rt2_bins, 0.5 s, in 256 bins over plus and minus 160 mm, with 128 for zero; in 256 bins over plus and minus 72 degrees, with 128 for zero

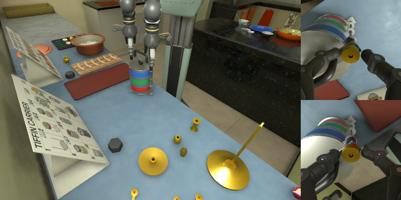R 494 -156 1081, 0 0 -100, -89 -46 0, 31, tips 0 -25 145, 23 101 130, 0 23 146, -23 101 130. L 563 -6 1080, 0 0 -100, 89 46 0, 30, tips 0 25 145, 23 -99 132, 0 -23 146, -23 -99 133. Base. Camera 1237 248 1456, -70 -26 -67, -37 93 2

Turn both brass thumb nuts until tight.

0 128 127 127 128 128 93 237 128 132 127 128 125 129 128 120 126 128 127 129 128 128 128 128 128 92 237 128 124 127 128 129 129 128 134 127 128 129 129 128 128 128
